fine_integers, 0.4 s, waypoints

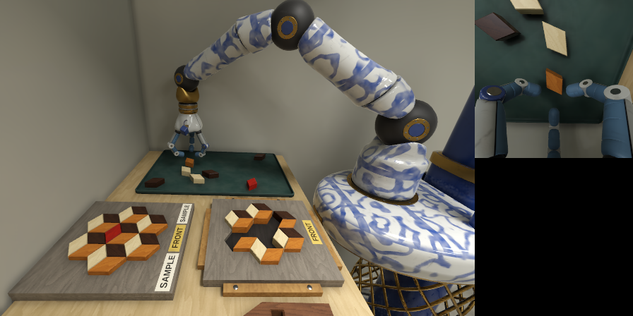R 590 -222 37, 0 0 -100, 88 -47 0, 43, tips 0 -30 133, 25 15 133, -25 15 132. Base. Camera 462 467 338, -5 -91 -41, -100 3 5
59039,-22198,3695,-26974,-16096,33,4279,0,-2968,13273,2522,1457,13253,-2523,1505,13241,0,0,0

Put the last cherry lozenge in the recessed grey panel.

59230,-22198,1495,-26984,-16107,23,4304,0,-2962,13273,2488,1431,13195,-2528,1517,13233,-4,-13,-2
